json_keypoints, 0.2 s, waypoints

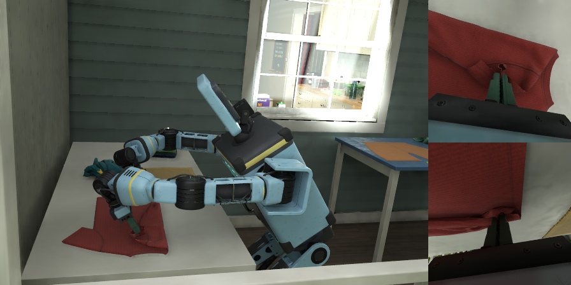R 484 -174 827, -53 1 -85, -1 -100 -1, 3. L 562 137 829, -50 1 -87, 0 100 1, 3. Base. Camera 665 1451 1514, -26 -93 -26, -97 25 8
{"right": {"points": [547.5, -175.9, 928.4, 483.8, -162.7, 826.9, 483.6, -185.8, 826.6]}, "left": {"points": [622.3, 135.6, 932.5, 562.2, 148.2, 828.7, 562.2, 124.9, 828.5]}, "base": [0.0, 0.0, 0.000]}

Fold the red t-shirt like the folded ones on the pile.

{"right": {"points": [542.1, -176.6, 936.2, 475.1, -165.3, 836.7, 475.1, -186.6, 836.6]}, "left": {"points": [612.8, 138.4, 947.2, 552.7, 149.2, 843.4, 552.8, 129.2, 843.2]}, "base": [-0.6, -0.1, 0.000]}
